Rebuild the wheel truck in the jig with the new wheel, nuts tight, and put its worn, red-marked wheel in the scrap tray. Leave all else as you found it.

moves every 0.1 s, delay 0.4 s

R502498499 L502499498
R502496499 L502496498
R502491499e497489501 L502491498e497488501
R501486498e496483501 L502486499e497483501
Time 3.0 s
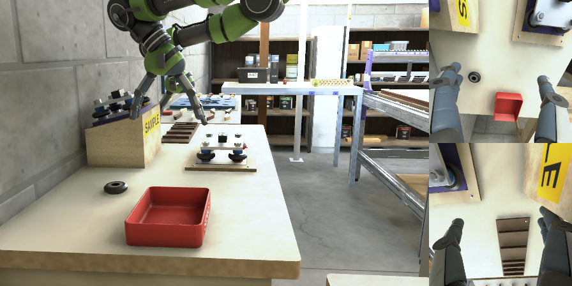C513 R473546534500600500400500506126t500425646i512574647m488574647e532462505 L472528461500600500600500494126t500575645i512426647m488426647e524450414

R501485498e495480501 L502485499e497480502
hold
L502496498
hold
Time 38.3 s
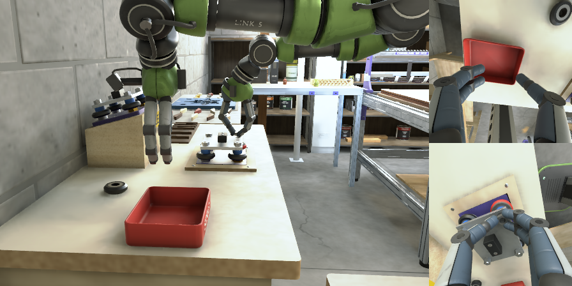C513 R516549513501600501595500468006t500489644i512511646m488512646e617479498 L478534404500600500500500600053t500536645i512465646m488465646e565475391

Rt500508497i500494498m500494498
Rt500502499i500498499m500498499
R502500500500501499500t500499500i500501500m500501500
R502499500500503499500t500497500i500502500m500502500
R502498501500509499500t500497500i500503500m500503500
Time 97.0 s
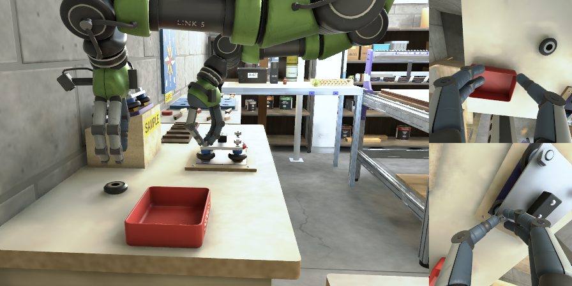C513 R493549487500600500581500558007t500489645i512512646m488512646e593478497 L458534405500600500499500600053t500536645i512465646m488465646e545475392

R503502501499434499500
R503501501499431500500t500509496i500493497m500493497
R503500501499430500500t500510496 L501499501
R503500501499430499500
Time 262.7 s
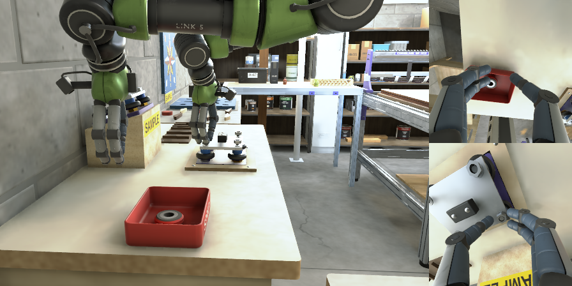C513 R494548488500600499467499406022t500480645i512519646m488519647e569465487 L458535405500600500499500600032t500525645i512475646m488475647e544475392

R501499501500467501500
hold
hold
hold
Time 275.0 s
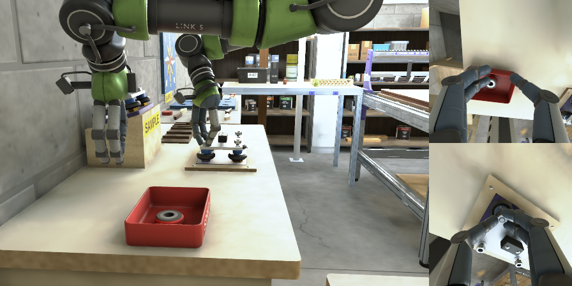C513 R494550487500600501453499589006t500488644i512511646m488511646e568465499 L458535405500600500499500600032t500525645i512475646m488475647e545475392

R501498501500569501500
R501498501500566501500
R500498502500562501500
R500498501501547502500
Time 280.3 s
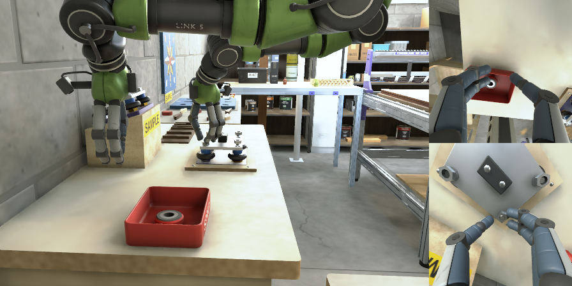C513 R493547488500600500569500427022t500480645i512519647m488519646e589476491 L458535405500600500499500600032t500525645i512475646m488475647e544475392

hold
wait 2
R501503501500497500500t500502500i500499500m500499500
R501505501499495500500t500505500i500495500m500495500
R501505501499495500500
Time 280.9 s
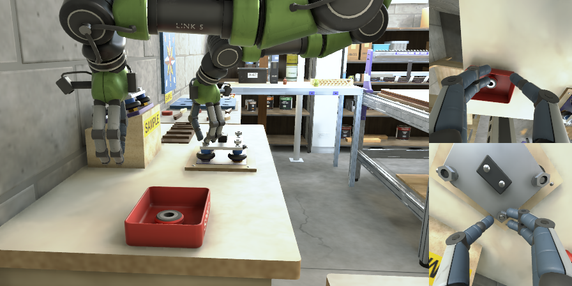C513 R494548488500600500568500427022t500480645i512519647m488519646e590476491 L458535405500600500499500600032t500525645i512475646m488475647e544475392

Rt500505500i500495500m500495500
Rt500505500i500495500m500495500
Rt500504499i500497499m500497499
R502499501500502500500t500512494i500491496m500491496
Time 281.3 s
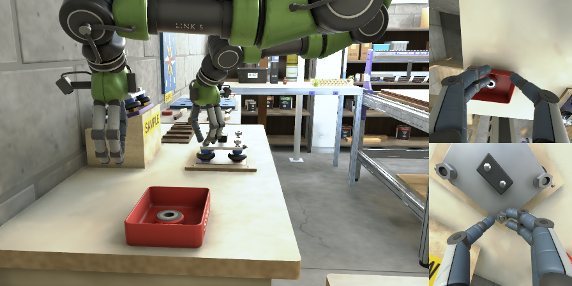C513 R493549488500600500571500430017t500483646i512517647m488517647e590476491 L458535405500600500499500600032t500525645i512475646m488475647e544475392

R502499501500507500500t500520489i500485493m500485493
R502499501500524500500t500520489i500485493m500484493
R503499500500543500500t500522487i500484492m500481491
R503501500500558500500t500516491m500483492
R503501500500565500500t500517490i500484492m500483491
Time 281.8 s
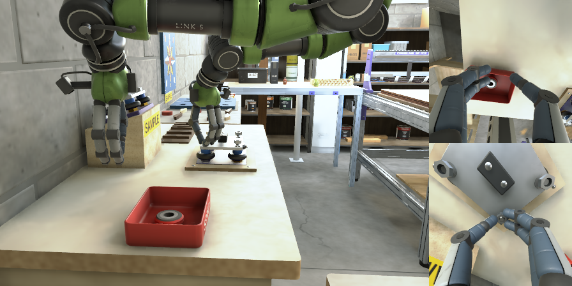C513 R493549488500600499572499430008t500487645i512512646m488513646e590476491 L458535405500600500499500600032t500525645i512475646m488475647e544475392

R503501500500567499500t500518490m500482491
R503502500500567499500t500518489i500483491
R503503500500566499500
R503503500500566499500
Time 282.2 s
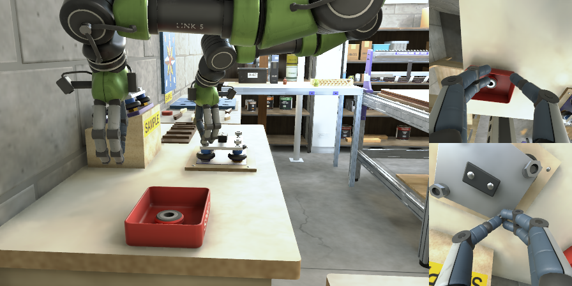C513 R494549488500600499539499408000t500494641i512509645m488510645e584474489 L458535405500600500499500600032t500525645i512475646m488475647e544475392

R503504500500567500500
R503504500499567500500
R503505500499567501500t500519489i500483491m500481490
R503505500498566501500
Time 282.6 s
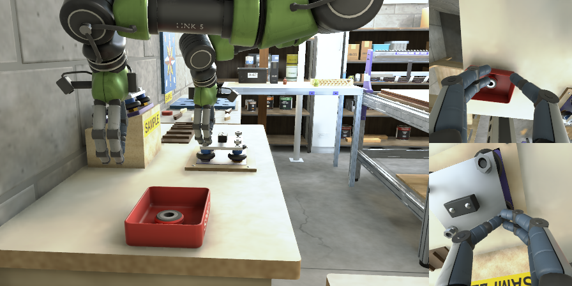C513 R494549488499600499464499407000t500494641i512509645m488510645e569464487 L458535405500600500499500600032t500525645i512475646m488475647e544475392

R503505500498563500500
R503505500498559499500
R502504500499551498500
R502504500499543498500
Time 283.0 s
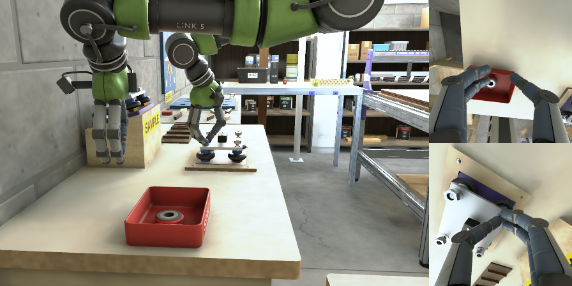C513 R494549488498600500409498458000t500493641i512509644m488510645e555453489 L458535405500600500499500600032t500525645i512475646m488475647e544474392

R502504500499537499500
R503504500499535500500
R503504500500534500500
R502505501500534500500
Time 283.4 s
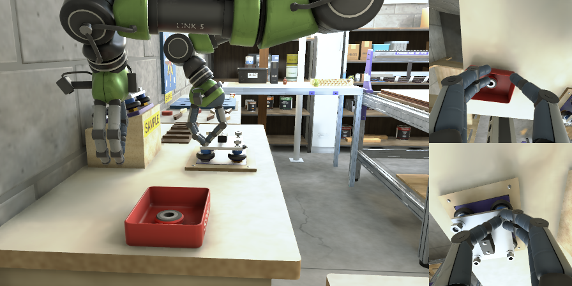C513 R494549487499600500403499526000t500493641i512509644m488510645e554452495 L458535405500600500499500600032t500525645i512475646m488475647e544474392

R502505501500534500500
R502505501500535500500
R502505501500535501500
R502505502499534501500
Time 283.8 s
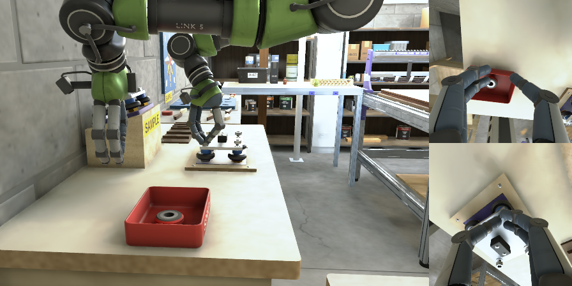C513 R494549487500600500422500562000t500493641i512507644m488512645e559457498 L458535405500600500499500600032t500525645i512475646m488475647e544475392

R502505501499534501500i500493496
R500505502499532501500m500481491
R499505502500523501500
R499504502
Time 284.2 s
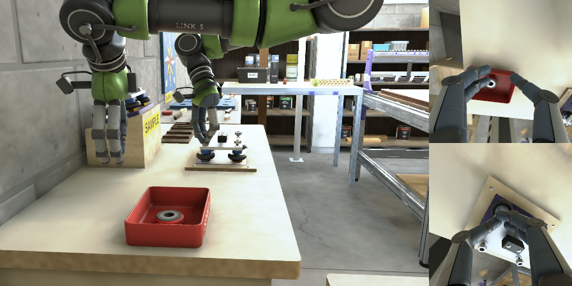C513 R494549487501600500451500587000t500494641i512500640m488513645e566463499 L458535405500600500499500600032t500525645i512475646m488475647e544475392

Rt500515492i500494498m500492496
Rt500489506i500512507m500510505
Rt500499502i500504504m500502502
R500504503500501500500t500509496i500496500m500494498
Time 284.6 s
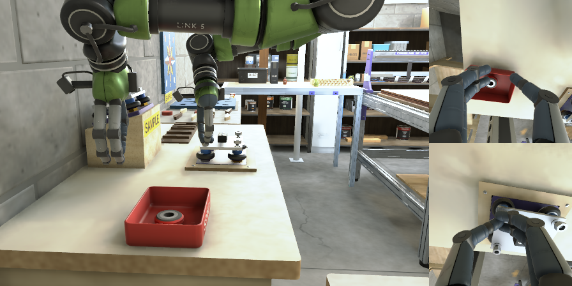C513 R495549486500600499485501599000t500497639i512500640m488502641e574469500 L458535405500600500499500600032t500525645i512475646m488475647e544475392

Rt500514492i500495499m500492497
Rt500512494i500497500m500494498
Ri500496500m500494498
R500505502500507501500t500493505i500512506m500510505
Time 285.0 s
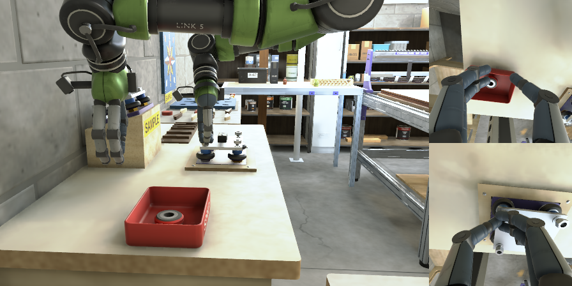C513 R494549486500600500488500599000t500493642i512500640m488502642e575469500 L458535405500600500499500600032t500525645i512475646m488475647e544474392

R500505502500520501500t500496503i500507505m500506504
R500505502500525500500t500503499i500502502m500501501
R500505503500519500500i500501502m500499501
Rt500502500i500504504m500501502
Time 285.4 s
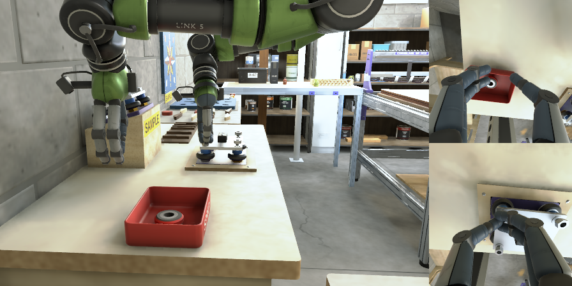C513 R494549487500600499489501599000t500495640i512499640m488500642e575469500 L458535405500600500499500600032t500525645i512475646m488475647e544474392

Rt500498501i500507504m500503502
Rt500499501
Ri500506504
R501505502501503501500t500499501i500507505m500504502
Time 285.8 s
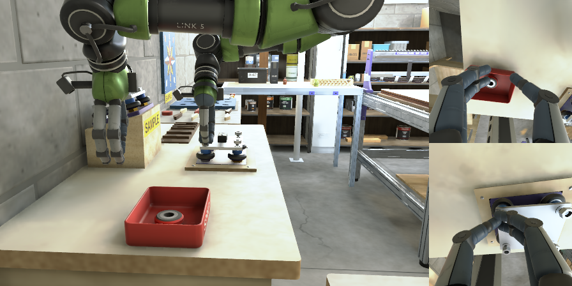C513 R494549486500600499511501599000t500493642i512498641m488502643e579472500 L458535405500600500499500600032t500525645i512475646m488475647e544475392

R500505503501514500500i500508505
R500505503501525500500t500498502m500505503
R500505503500523500500t500498501i500509505
hold
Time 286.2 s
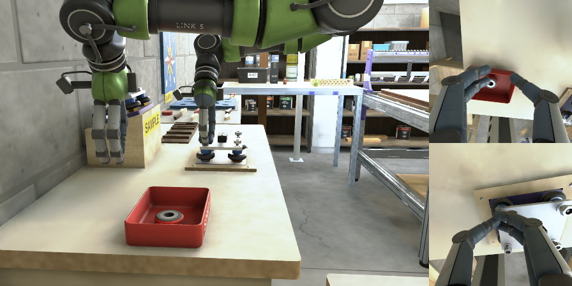C513 R494549486500600499513501599000t500491643i512498641m488501643e580472500 L458535405500600500499500600032t500525645i512475646m488475647e544474392

Ri500510505m500504502
Rt500499500m500504502
hold
hold
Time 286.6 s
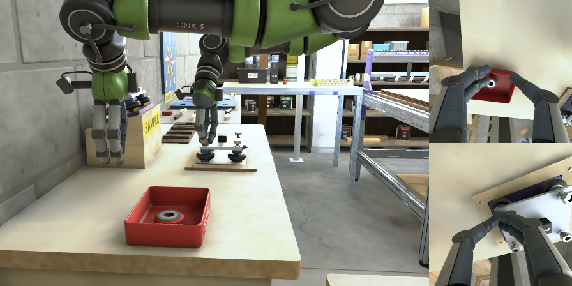C513 R494549486500600499534500594000t500489645i512497641m488503644e583474499 L458535405500600501499499600032t500525645i512475646m488475647e544474392

Rt500498500i500511505m500506502
Rt500495501i500517506m500511503
Rt500491501i500522506m500517503
R501503503t500491501i500524506m500518503
R501496504i500527506m500519503
R501489505501497500500i500528507m500519503
R502486506500481500500i500526506m500511502
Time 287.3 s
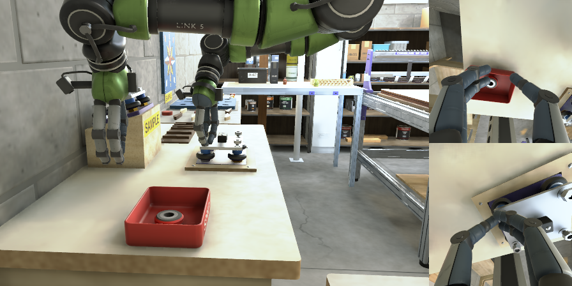C513 R494549486500600499536501593000t500487645i512498641m488503644e584474499 L458535405500600500499500600032t500525645i512475646m488475647e544474392

R501484507500461501500i500512503m500502501
R501486509500444503500i500498500m500497500
R502490511501436504500i500492499
R502493512502433507500
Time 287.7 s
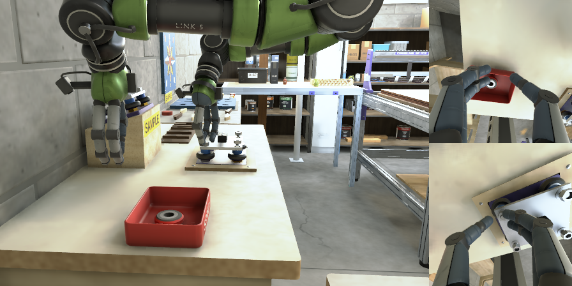C513 R494548487500600500536500593024t500478646i512518645m488521646e585475499 L458535405500600500499500600032t500525645i512475646m488475647e544475392

R503495513504432509500
R503497514506432510500i500498500m500499500
R503497514508432511500
R503498514511432511500
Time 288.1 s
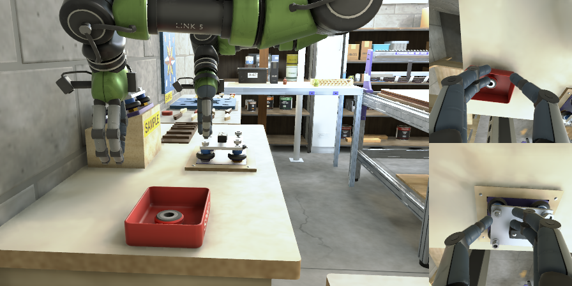C513 R494544490497600500483499598030t500478646i512526647m488523647e577471501 L458535405500600500499500600032t500525645i512475646m488475647e544475392

R503498514513432510500
R503499514514432503500
R501499514514432496500
R500499514513432491500
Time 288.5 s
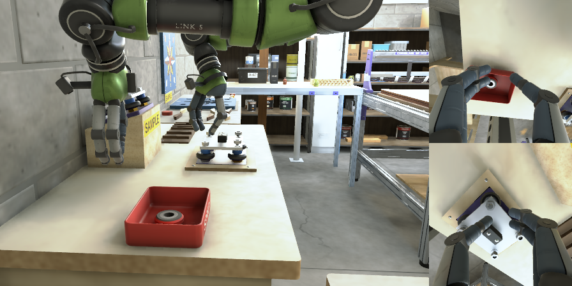C513 R494543495485599500418488556027t500478646i512522647m488522647e573468500 L458535405500600500499500600032t500525645i512475646m488475647e544475392

R500500514511431489500
R501499514509431489500
R502500515507431489500
R502499515505432491500
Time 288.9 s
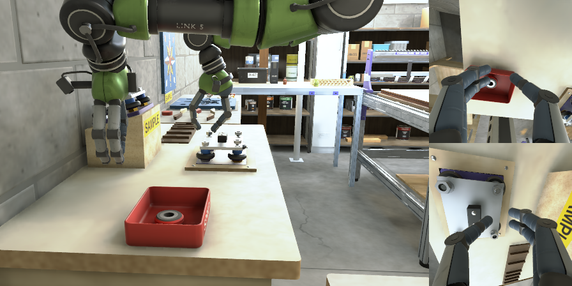C513 R494542499479598500404479479027t500478646i512522647m488522647e574469497 L458535405500600500499500600032t500525645i512475646m488475647e544475392

R502500515504432493500
R503501515503432496500
R503501515502432498500
R503501515501432500500
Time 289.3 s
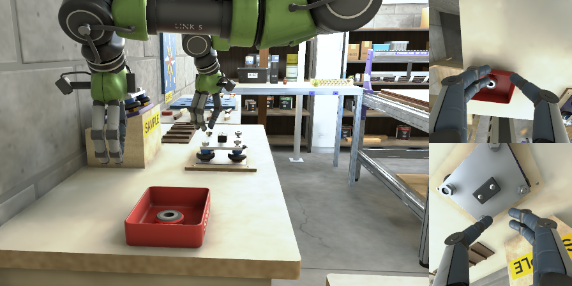C513 R494542504492600498448495415027t500478646i512522647m488522647e574469494 L457535405500600500499500600032t500525645i512475646m488475647e544475392

R502502515500432501500
R502504513500435501500
R501506512500438502500
R501511508500454502500
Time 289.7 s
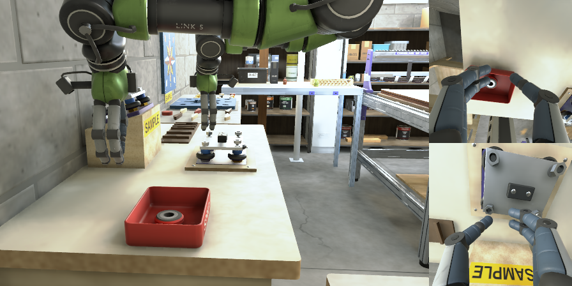C513 R494543509500600499525499403027t500478646i512522647m488522647e584474496 L458535405500600500499500600032t500525645i512475646m488475647e544475392

R501515505500471502500
R501513502
hold
hold
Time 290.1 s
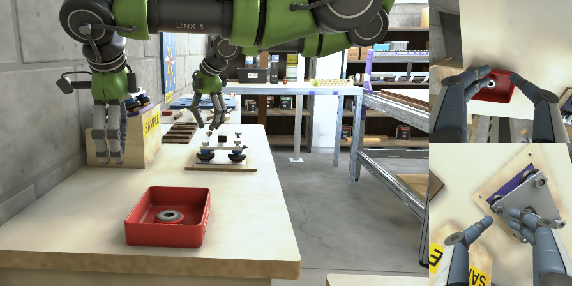C513 R495544513501600499586498448027t500478646i512522647m488522647e595478499 L458535405500600500499500600032t500525645i512475646m488475647e544475392

hold
R502500500500500500500
hold
hold
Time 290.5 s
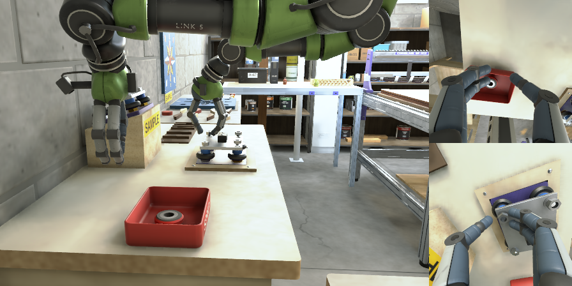C513 R494548514500600500596500471027t500478646i512522647m488522647e597479500 L458535405500600500499500600032t500525645i512475646m488475647e544475392

hold
hold
R500499500
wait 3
R502501501500498500500t500503500i500497500m500497500
R502502501500496500500t500506500i500489500m500489500
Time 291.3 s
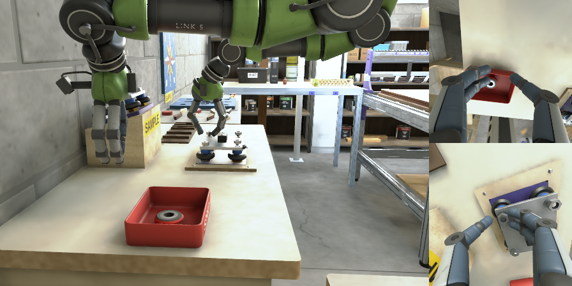C513 R494549514500600500596500471027t500478646i512522647m488522647e597479500 L458535405500600500499500600032t500525645i512475646m488475647e544475392

Ri500489500
Rt500506500i500494500m500494500
Rt500506499i500501499m500500499
Rt500502499i500496499m500497499
R500500500500502501500t500506497i500492497m500493497
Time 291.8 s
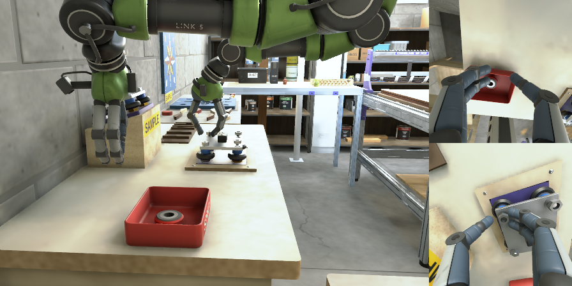C513 R494549514500600500596500473022t500480646i512519647m488519647e596479500 L458535405500600500499500600032t500525645i512475646m488475647e544475392

R501499500500506500500t500510495i500487496m500488496
R501499501500522500500t500513494i500486495m500486495
R501499501500539500500t500511495i500487495
R501499502501554500500t500512494
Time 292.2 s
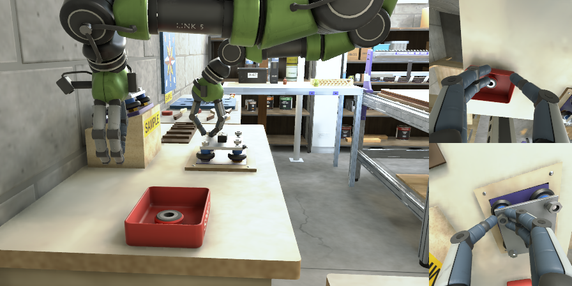C513 R495549514500600500597500475011t500487645i512516647m488515647e597479500 L458535405500600500499500600032t500525645i512475646m488475647e544475392

R501499502501563500500
R502499502501567500500
R502498502501568501500t500512495
R502498501501568500500
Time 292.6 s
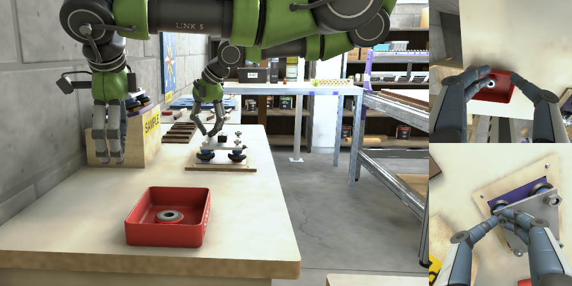C513 R495550514501600499590499456006t500488644i512512646m488511646e596479500 L458535405500600500499500600032t500525645i512475646m488475647e544475392

R502499501501569500500
R502499500501569499500
R502499500501569499500
R502498500500568499500
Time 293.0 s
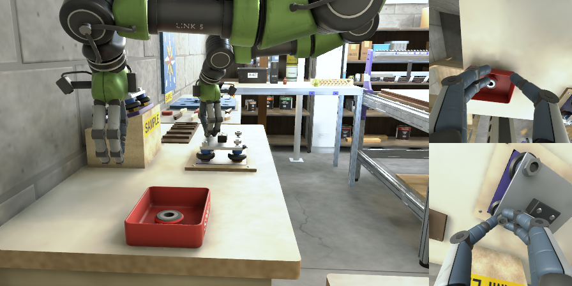C513 R495550515500600499536499407006t500489643i512511646m488511646e586475498 L458535405500600500499500600032t500525645i512475646m488475647e544475392

R502498500500568499500
R502499500500568499500
R502498499500569499500
R502498499500569500500
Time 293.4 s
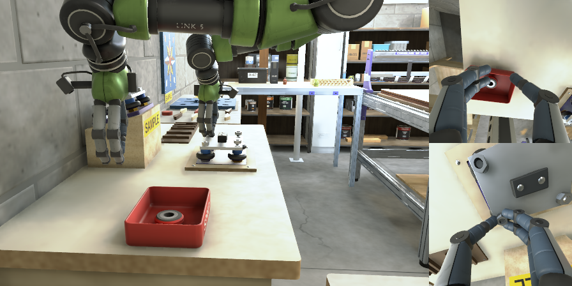C513 R496550514499600499458499409006t500488644i512511646m488511646e571467498 L458535405500600500499500600032t500525645i512475646m488475647e544475392

R502498499499569500500
R502498499499569500500
R502499498498569500500i500491496
R501499498499569500500
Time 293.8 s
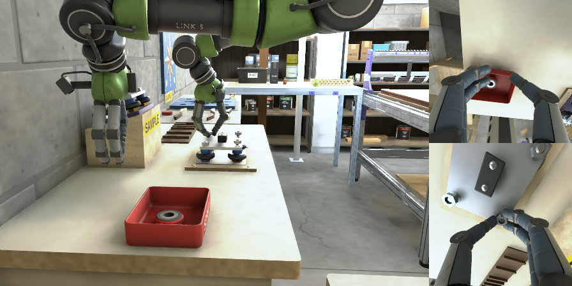C513 R496550514499600500406500466006t500488644i512511646m488510646e558456502 L458535405500600500499500600032t500525645i512475646m488475647e544475392

R501499498499568501500
R500499498499568501500
R500499499498568501500
R500499499498569501500
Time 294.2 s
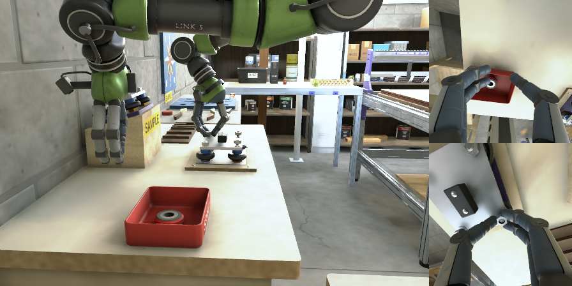C513 R496550513500600501410499543006t500487644i512510646m488510646e557454508 L458535405500600500499500600032t500525645i512475646m488475647e544475392

R500499499499569501500
R500499500499568501500
R500499500499568501500
R500499501499568501500
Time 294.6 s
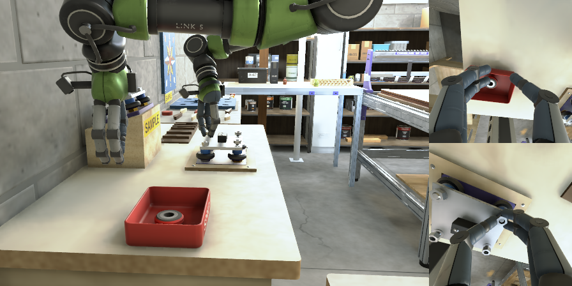C513 R496550513500600501468499595006t500488644i512510646m488510646e570465510 L458535405500600500499500600032t500525645i512475646m488475647e544475392

R500499501500568501500
R500499501500566501500
R500499501500563501500
R499499501500552502500
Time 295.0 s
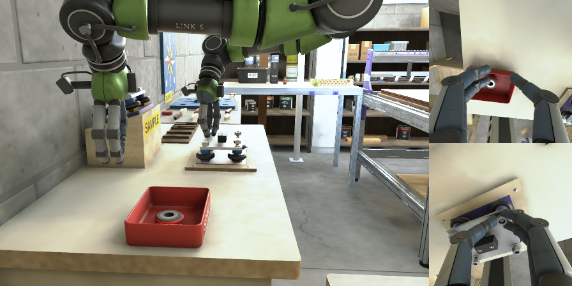C513 R495550513501600501546499589006t500488644i512510646m488511646e585474507 L458535405500600500499500600032t500525645i512475646m488475647e544475392

R499499500500532502500
hold
R500499500
R500499500500501500500
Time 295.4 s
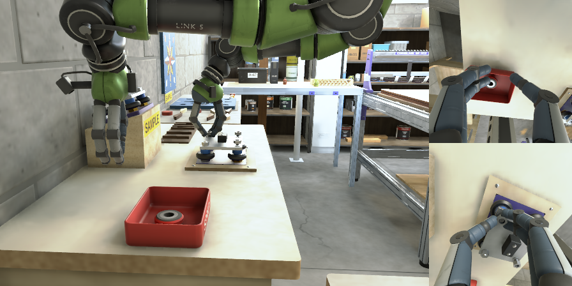C513 R495550514501600500595499531006t500488644i512510646m488511646e595478503 L458535405500600500499500600032t500525645i512475646m488475647e544475392

hold
hold
R501499500t500510495i500492497m500491496
R502498500500499500500t500504498i500497499m500496499
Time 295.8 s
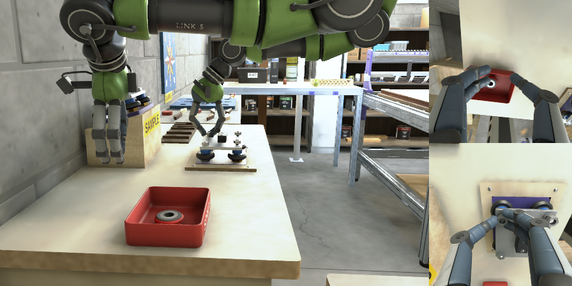C513 R495550514500600500600500504006t500488644i512511646m488511646e597479502 L458535405500600500499500600032t500525645i512475646m488475647e544475392

R502498500500497500500t500499500i500501500m500501500
R502497500500493500500t500498500i500502500m500502500
R502496500500478500500t500497500i500503500m500503500
R502494499500461500500t500496500i500504500m500504500
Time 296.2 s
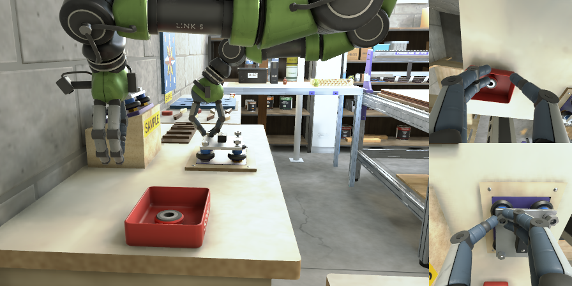C513 R495550514500600500600500503006t500488644i512511646m488511646e597479502 L458535405500600500499500600032t500525645i512475646m488475647e544475392

R502495499500446500500
R501496499499438500500m500503500
R501498499499434500500i500502500m500503500
R501498500499432501500t500499501i500502500
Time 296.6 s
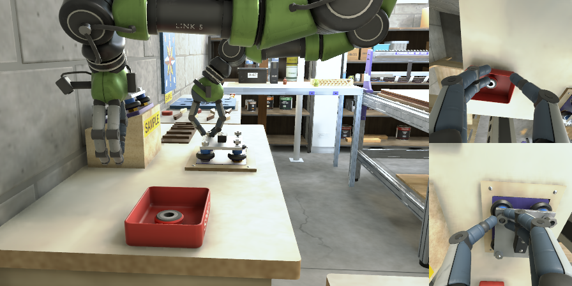C513 R495549514500600500599500512011t500485644i512514646m488514646e597479502 L458535405500600500499500600032t500525645i512475646m488475647e544475392

R502499500499432501500t500498501
R502499500499432500500
R502499499499432500500i500501500
R503498499500432500500t500499500
